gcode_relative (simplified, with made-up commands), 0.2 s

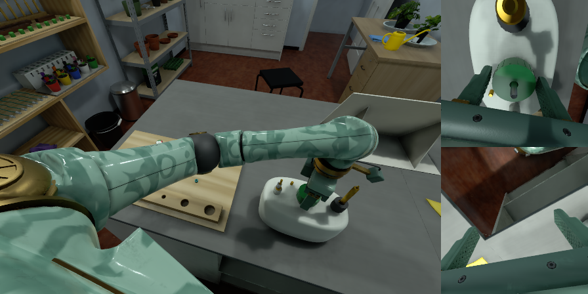R 305 -290 189, 0 0 -100, 0 100 0, 110. L 478 -7 144, 0 0 -100, -100 -4 0, 65. Base. Head 35 47. Camera 141 45 598, 56 39 -74, 57 -82 0

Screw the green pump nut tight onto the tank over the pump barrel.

T2 G91 G1 X-0.3 Y0.5 Z0.5 A0.3 B-0.2 C0.9 S64.7
